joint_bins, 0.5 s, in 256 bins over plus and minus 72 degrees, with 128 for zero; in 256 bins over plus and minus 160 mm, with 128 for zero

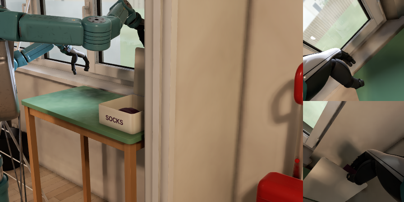R joints 89 37 -71 89 42 -65 50, 676 -189 309, 31 2 -95, 95 6 31, 16, tips 16 32 123, 21 62 125, 4 64 125. L joints 33 27 -5 93 17 -75 16, 594 372 116, 10 2 -99, -98 -19 -11, 60, tips 15 -10 125, 21 -84 126, 4 -85 125. Torso joints 311. Base. Camera -186 -1438 522, 54 79 -29, 82 -57 0

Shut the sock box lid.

120 157 129 168 134 134 128 60 127 119 130 128 133 130 128 130 129 128 128 128 128 128 128 128 159 128 128 128 128 128 128 128 128 128 128 128 128 128
